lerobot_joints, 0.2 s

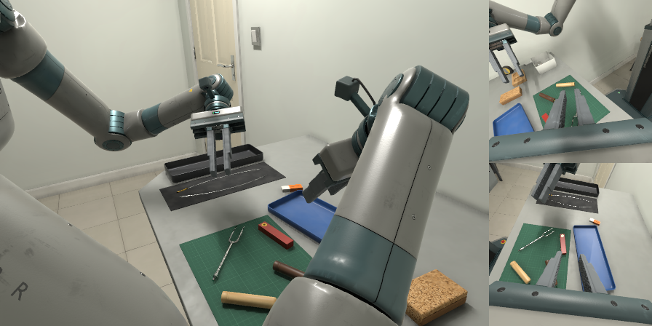R joints 40 25 -29 98 77 -93 129, 607 -79 184, -3 67 -74, 100 8 4, 40. L joints 23 33 -22 107 -80 90 -71, 469 108 177, -24 -84 -49, -94 34 -11, 20. Torso joints 806. Camera 320 -512 476, 29 86 -41, 94 -34 -6
{"right_j1.pos": 39.6, "right_j2.pos": 24.6, "right_j3.pos": -28.6, "right_j4.pos": 97.5, "right_j5.pos": 77.1, "right_j6.pos": -93.5, "right_j7.pos": 128.9, "right_grip.pos": 31, "left_j1.pos": 23.0, "left_j2.pos": 33.4, "left_j3.pos": -22.1, "left_j4.pos": 107.0, "left_j5.pos": -80.3, "left_j6.pos": 89.9, "left_j7.pos": -70.6, "left_grip.pos": 15, "t1.pos": 805.7}

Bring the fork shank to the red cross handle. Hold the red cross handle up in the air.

{"right_j1.pos": 39.9, "right_j2.pos": 20.4, "right_j3.pos": -34.9, "right_j4.pos": 92.3, "right_j5.pos": 73.3, "right_j6.pos": -93.3, "right_j7.pos": 122.9, "right_grip.pos": 31, "left_j1.pos": 25.2, "left_j2.pos": 27.7, "left_j3.pos": -29.7, "left_j4.pos": 99.7, "left_j5.pos": -83.1, "left_j6.pos": 93.1, "left_j7.pos": -75.6, "left_grip.pos": 15, "t1.pos": 806.0}
